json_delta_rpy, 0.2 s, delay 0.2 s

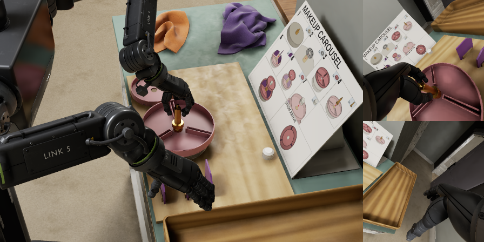R 463 -318 378, 0 0 -100, 100 0 0, 81, tips 13 -10 103, 18 89 104, 3 90 105, -11 90 102, -24 88 86. L 415 159 123, -1 -2 -100, -99 -15 1, 24, tips 13 -21 105, 20 -58 105, 5 -58 105, -9 -34 55, -18 -33 50. Base. Camera 517 -969 1205, -6 71 -70, 100 8 0

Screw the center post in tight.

{"right": {"position": {"x": 0.2, "y": -1.4, "z": -0.4}}, "left": {"position": {"x": 0.9, "y": 4.9, "z": 2.1}, "rotation": {"roll": 1.4, "pitch": 0.0, "yaw": 33.5}}}
